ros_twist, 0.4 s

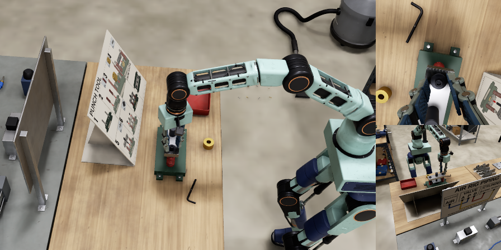R 678 61 1047, 0 1 -100, 91 41 0, 32. Base. Camera 739 1086 2410, -6 -63 -77, -100 0 8

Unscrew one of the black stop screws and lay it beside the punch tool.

twist: {linear: {x: 0.001, y: -0.001, z: -0.001}, angular: {x: 0.00, y: 0.00, z: -2.02}}
gripper: {position: 0.032}
cmd_vel: {linear: {x: 0.000, y: 0.000}, angular: {z: 0.000}}
